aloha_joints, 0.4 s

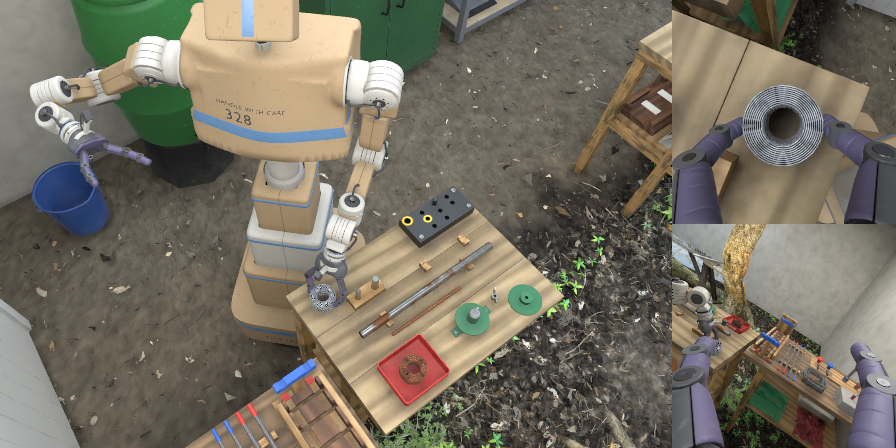R joints -19 48 54 130 -63 39 133, 306 -295 447, 48 87 -7, 80 -41 43, 126, tips 0 -74 146, 0 74 147. L joints -10 -3 -8 108 -5 -72 80, 363 183 37, 42 -15 -90, -35 -94 -1, 65, tips 0 40 146, 0 -41 146. Torso joints 615. Base. Camera 999 346 1500, -51 -10 -85, -17 99 -1
[-0.177, -0.059, -0.138, 1.887, -0.084, -1.264, 1.402, 0.51, 0.000, 0.040, 0.146, 0.000, -0.041, 0.146, -0.336, 0.836, 0.947, 2.273, -1.095, 0.683, 2.318, 1.00, 0.000, -0.074, 0.146, 0.000, 0.074, 0.147, 0.615, 0.000, 0.000, 0.000]

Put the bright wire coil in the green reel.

[-0.130, -0.095, -0.117, 2.155, -0.078, -1.580, 1.393, 0.40, 0.000, 0.022, 0.143, 0.000, -0.015, 0.141, -0.338, 0.835, 0.948, 2.273, -1.096, 0.685, 2.316, 1.00, 0.000, -0.074, 0.146, 0.000, 0.074, 0.147, 0.615, 0.000, 0.000, 0.000]
